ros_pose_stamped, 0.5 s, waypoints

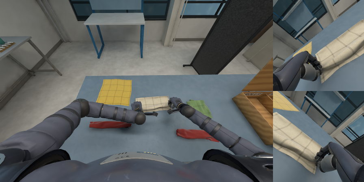R 469 -280 29, 16 2 -99, 98 11 17, 0, tips 15 42 122, 21 55 125, 4 54 124, -13 51 122, -28 53 109. L 434 -17 29, 16 2 -99, -98 -11 -16, 0, tips 16 -42 123, 20 -56 125, 4 -55 124, -12 -51 122, -28 -52 109. Base. Head 0 54. Camera 122 0 715, 58 0 -81, 0 -100 0
right_pose: {position: {x: 0.4694, y: -0.2803, z: 0.0295}, orientation: {x: 0.664, y: 0.743, z: 0.062, w: 0.056}}
right_gripper: {position: 0.0000}
right_thumb: {thumb_x: 0.0151, thumb_y: 0.0419, thumb_z: 0.1225}
right_index: {index_x: 0.0212, index_y: 0.0552, index_z: 0.1251}
right_middle: {middle_x: 0.0043, middle_y: 0.0545, middle_z: 0.1242}
right_ring: {ring_x: -0.0126, ring_y: 0.0513, ring_z: 0.1220}
right_little: {little_x: -0.0277, little_y: 0.0527, little_z: 0.1094}
left_pose: {position: {x: 0.4343, y: -0.0174, z: 0.0291}, orientation: {x: -0.744, y: 0.664, z: -0.053, w: 0.060}}
left_gripper: {position: 0.0000}
left_thumb: {thumb_x: 0.0161, thumb_y: -0.0421, thumb_z: 0.1228}
left_index: {index_x: 0.0203, index_y: -0.0560, index_z: 0.1253}
left_middle: {middle_x: 0.0038, middle_y: -0.0554, middle_z: 0.1244}
left_ring: {ring_x: -0.0124, ring_y: -0.0510, ring_z: 0.1217}
left_little: {little_x: -0.0275, little_y: -0.0524, little_z: 0.1094}
base: {forward: 0.0000, left: 0.0000, turn_left: 0.000}
head: {pan: 0.000, tilt: 0.948}

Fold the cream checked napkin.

right_pose: {position: {x: 0.4681, y: -0.2807, z: 0.0479}, orientation: {x: 0.665, y: 0.743, z: -0.059, w: -0.051}}
right_thumb: {thumb_x: 0.0163, thumb_y: 0.0493, thumb_z: 0.1198}
right_index: {index_x: 0.0207, index_y: 0.0497, index_z: 0.1230}
right_middle: {middle_x: 0.0046, middle_y: 0.0535, middle_z: 0.1238}
right_little: {little_x: -0.0277, little_y: 0.0533, little_z: 0.1094}
left_pose: {position: {x: 0.4339, y: -0.0166, z: 0.0476}, orientation: {x: -0.744, y: 0.663, z: 0.055, w: -0.060}}
left_gripper: {position: 0.0002}
left_thumb: {thumb_x: 0.0163, thumb_y: -0.0493, thumb_z: 0.1203}
left_index: {index_x: 0.0206, index_y: -0.0490, index_z: 0.1233}
left_middle: {middle_x: 0.0039, middle_y: -0.0537, middle_z: 0.1237}
left_ring: {ring_x: -0.0124, ring_y: -0.0514, ring_z: 0.1217}
head: {pan: -0.002, tilt: 0.948}
